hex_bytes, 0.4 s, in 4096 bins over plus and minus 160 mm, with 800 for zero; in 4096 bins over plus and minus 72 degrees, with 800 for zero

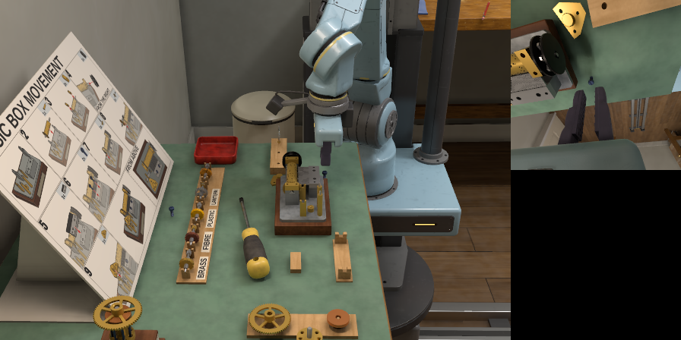R 102 589 1008, -2 100 0, 5 0 100, 14. Base. Camera 641, -2 52 85, 100 4 0

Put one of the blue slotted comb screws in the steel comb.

7FE7FA8258087F97F9CDF800800800
